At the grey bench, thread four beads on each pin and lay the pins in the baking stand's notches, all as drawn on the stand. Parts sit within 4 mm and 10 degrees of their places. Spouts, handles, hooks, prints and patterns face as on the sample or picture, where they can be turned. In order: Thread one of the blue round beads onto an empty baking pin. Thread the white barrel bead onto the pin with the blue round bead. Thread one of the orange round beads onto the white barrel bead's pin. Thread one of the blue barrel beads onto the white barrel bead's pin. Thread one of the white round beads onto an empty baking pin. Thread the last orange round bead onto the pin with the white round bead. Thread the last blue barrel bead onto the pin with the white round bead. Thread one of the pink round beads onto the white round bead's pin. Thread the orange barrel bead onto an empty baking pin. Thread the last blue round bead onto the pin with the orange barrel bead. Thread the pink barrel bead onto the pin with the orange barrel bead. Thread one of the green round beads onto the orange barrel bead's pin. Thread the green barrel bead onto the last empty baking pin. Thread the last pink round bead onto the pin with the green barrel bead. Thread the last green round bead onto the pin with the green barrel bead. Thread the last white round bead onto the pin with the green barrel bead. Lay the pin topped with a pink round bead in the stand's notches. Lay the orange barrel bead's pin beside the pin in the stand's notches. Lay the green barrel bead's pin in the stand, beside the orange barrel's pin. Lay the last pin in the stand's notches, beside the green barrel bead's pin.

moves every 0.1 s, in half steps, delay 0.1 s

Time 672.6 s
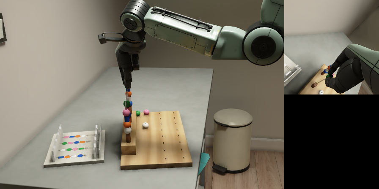C519 R482585531500600501479499598002t519540648i522569650m508553577r486551567e574544476

R504522500498500513500
R504516500496500518500
R504516500495500520500
R504518502496500518500
R504530502499500511500
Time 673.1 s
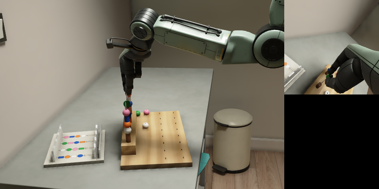C519 R483591531487599498479500598002t519540648i522569650m508553577r486551567e582546474

R500542500500500504500
R500556500
R500562500t502507498i501493498m500501499r500501500
R501552498t500502499i500498499m500500499r500501500
R500534500t500499500i500501500m500499500r500499500
